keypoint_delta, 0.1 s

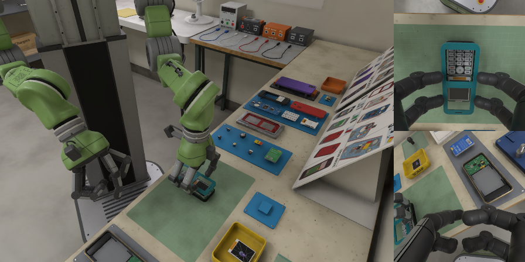R -170 457 349, 52 76 -40, -83 33 -46, 0, tips 0 0 147, 18 11 108, -18 11 109, -18 -11 108. L 3 513 437, 0 100 0, 61 0 80, 41, tips 19 29 130, 18 -28 130, -18 -28 130, -18 28 130. Base. Camera 543, 1 63 78, 100 -1 0

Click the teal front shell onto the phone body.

R500500500t500500500i500500500m500500501r500499500 L499511500491499489510500513t500493497i500511496m500511496r500489496 B500500500
